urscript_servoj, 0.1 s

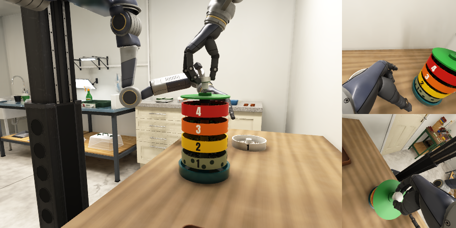R joints -1 91 -90 57 105 -110 -143, 472 0 274, 20 9 -98, -89 -40 -22, 23, tips 15 29 123, 21 67 125, 4 68 126, -12 62 122, -28 65 110. L joints 1 6 24 96 49 -79 -9, 474 172 140, 0 -71 -71, -100 0 0, 72, tips 15 12 123, 16 -105 124, 6 -44 75, -10 -40 68, -22 -39 62. Torso joints 726. Base. Camera 605 -563 268, -38 91 -16, 92 38 -1
servoj([-0.0165, 1.5850, -1.5724, 0.9995, 1.8270, -1.9236, -2.4993]) # right
rq_move(193) # right
set_thumb([0.015, 0.029, 0.123]) # right
set_index([0.021, 0.067, 0.125]) # right
set_middle([0.004, 0.068, 0.126]) # right
set_ring([-0.012, 0.062, 0.122]) # right
set_little([-0.028, 0.065, 0.110]) # right
servoj([0.0204, 0.1126, 0.4176, 1.6728, 0.8539, -1.3870, -0.1614]) # left
rq_move(65) # left
set_thumb([0.015, 0.012, 0.123]) # left
set_index([0.016, -0.105, 0.124]) # left
set_middle([0.006, -0.044, 0.075]) # left
set_ring([-0.010, -0.040, 0.068]) # left
set_little([-0.022, -0.039, 0.062]) # left
set_torso([0.726])
set_base([0.000, 0.000, 0.0000])

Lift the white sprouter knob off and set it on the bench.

servoj([-0.0094, 1.6208, -1.5994, 1.0105, 1.8734, -1.9088, -2.4806]) # right
rq_move(232) # right
set_thumb([0.018, 0.055, 0.114]) # right
set_index([0.020, 0.050, 0.120]) # right
set_middle([0.005, 0.058, 0.122]) # right
set_little([-0.028, 0.064, 0.110]) # right
servoj([0.0215, 0.1190, 0.4176, 1.6881, 0.8490, -1.4021, -0.1462]) # left
rq_move(82) # left
set_thumb([0.015, 0.004, 0.124]) # left
set_index([0.015, -0.097, 0.125]) # left
set_middle([0.006, -0.043, 0.075]) # left
set_ring([-0.010, -0.041, 0.067]) # left
set_little([-0.021, -0.039, 0.060]) # left
set_torso([0.720])
set_base([0.000, 0.000, -0.0002])
